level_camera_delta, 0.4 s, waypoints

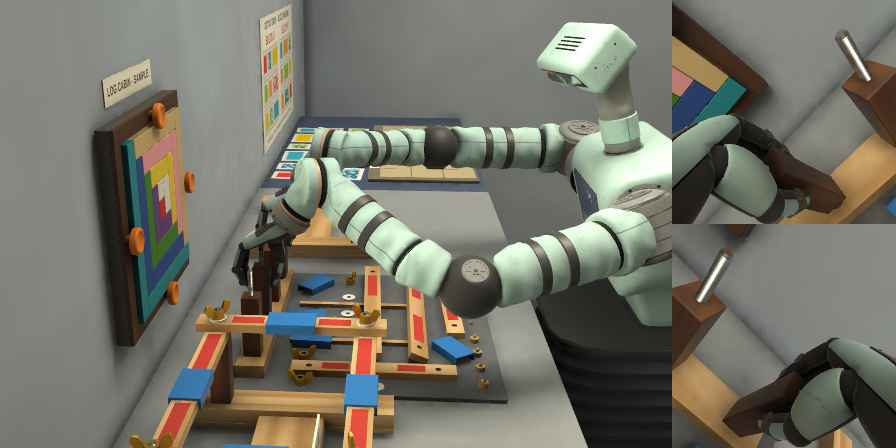R -110 519 1375, 0 100 0, -100 0 10, 22, tips 13 22 104, 17 57 105, 3 57 105. L -125 516 1178, 0 100 0, 100 0 -7, 22, tips 13 -22 104, 18 -56 105, 3 -57 104. Base. Camera 625, 0 33 94, 100 0 0

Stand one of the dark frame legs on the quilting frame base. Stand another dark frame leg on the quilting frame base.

R506460525500500500485t502525491i500484495m501491497 L500422499500499500485t503475491i499517494m500509497 B500500500
